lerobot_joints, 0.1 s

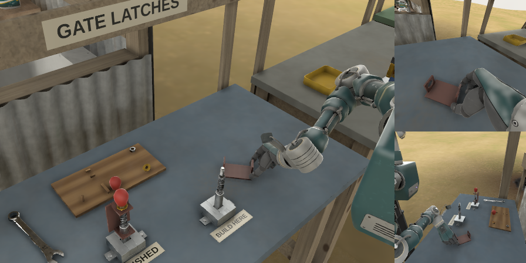R joints 55 55 -99 137 7 -102 160, 409 -165 22, 45 23 -86, 45 -89 0, 28, tips 15 17 124, 15 77 126, 7 44 74, -10 40 66, -21 40 59. Torso joints 726. Base. Camera 103 683 837, 41 -68 -61, -84 -55 5
{"j1.pos": 55.0, "j2.pos": 54.6, "j3.pos": -99.5, "j4.pos": 136.6, "j5.pos": 6.5, "j6.pos": -102.2, "j7.pos": 160.3, "grip.pos": 29, "thumb_x.pos": 15.5, "thumb_y.pos": 16.8, "thumb_z.pos": 124.5, "index_x.pos": 15.3, "index_y.pos": 76.6, "index_z.pos": 125.7, "middle_x.pos": 6.5, "middle_y.pos": 43.6, "middle_z.pos": 74.0, "ring_x.pos": -9.8, "ring_y.pos": 40.0, "ring_z.pos": 66.2, "little_x.pos": -21.1, "little_y.pos": 39.6, "little_z.pos": 59.1, "t1.pos": 725.7, "forward.pos": 0.0, "left.pos": 0.0, "turn_left.pos": 0.0}

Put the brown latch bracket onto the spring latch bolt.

{"j1.pos": 54.5, "j2.pos": 54.4, "j3.pos": -99.7, "j4.pos": 136.2, "j5.pos": 6.0, "j6.pos": -102.0, "j7.pos": 160.5, "grip.pos": 12, "thumb_x.pos": 15.5, "thumb_y.pos": 29.8, "thumb_z.pos": 124.5, "index_x.pos": 15.3, "index_y.pos": 63.6, "index_z.pos": 125.7, "middle_x.pos": 6.5, "middle_y.pos": 43.6, "middle_z.pos": 74.1, "ring_x.pos": -9.9, "ring_y.pos": 40.0, "ring_z.pos": 66.0, "little_x.pos": -20.8, "little_y.pos": 39.5, "little_z.pos": 59.1, "t1.pos": 725.7, "forward.pos": 0.2, "left.pos": 0.1, "turn_left.pos": 0.0}
